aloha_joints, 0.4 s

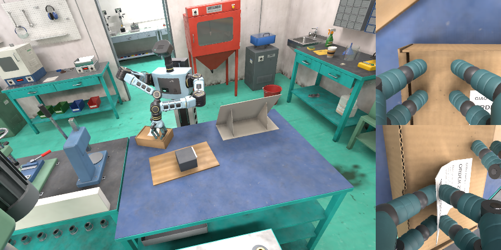R joints 125 11 -119 120 -106 63 -71, 446 7 111, 57 3 -82, 82 5 57, 0, tips 18 -5 130, 19 6 130, -19 6 131, -19 -5 130. L joints 87 26 -85 86 -101 89 -30, 547 87 89, 17 0 -99, 2 -100 0, 22, tips 18 20 131, 19 -19 131, -19 -19 131, -19 19 131. Torso joints 671. Base. Camera 1442 748 936, -73 -35 -58, -34 93 -13
[1.525, 0.458, -1.487, 1.494, -1.764, 1.548, -0.515, 0.20, 0.018, 0.020, 0.131, 0.019, -0.019, 0.131, -0.019, -0.019, 0.131, -0.019, 0.019, 0.131, 2.184, 0.193, -2.075, 2.087, -1.850, 1.108, -1.237, 0.00, 0.018, -0.005, 0.130, 0.019, 0.006, 0.130, -0.019, 0.006, 0.131, -0.019, -0.005, 0.130, 0.671, 0.000, 0.000, 0.000]

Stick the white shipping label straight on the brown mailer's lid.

[1.519, 0.458, -1.493, 1.495, -1.773, 1.538, -0.513, 0.21, 0.018, 0.020, 0.131, 0.019, -0.019, 0.131, -0.019, -0.023, 0.132, -0.019, 0.026, 0.132, 2.213, 0.226, -2.040, 2.037, -1.773, 1.114, -1.345, 0.00, 0.018, 0.008, 0.123, 0.019, -0.016, 0.117, -0.019, -0.017, 0.116, -0.019, 0.017, 0.117, 0.671, 0.000, 0.000, 0.000]
